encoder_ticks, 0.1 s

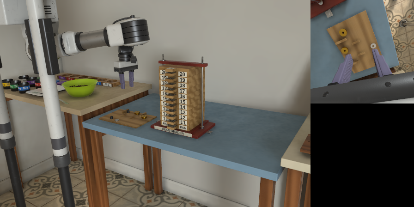R joints 77 98 -94 127 95 -82 -27, 609 -94 191, -1 0 -100, -97 25 1, 42. Torso joints 672. Base. Camera -507 -945 535, 81 50 -30, 52 -85 -4
2930,3169,980,3495,3129,1111,1744,42,672,0,0,2048

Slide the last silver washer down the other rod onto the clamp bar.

2898,3125,910,3519,3047,1141,1804,42,672,0,0,2048
